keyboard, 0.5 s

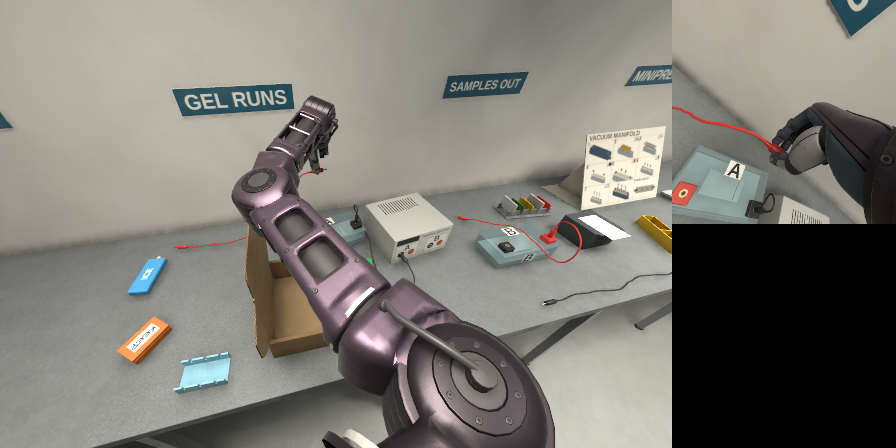R -59 335 644, 8 100 2, -23 0 97, 8, tips 13 26 104, 20 46 106, 5 47 105, -8 35 47, -18 35 42. Base. Head -50 40. Camera 612, 0 65 76, 100 0 0

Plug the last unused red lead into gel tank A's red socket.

> d1 r1 s1 x8 B -70 -53 0.0
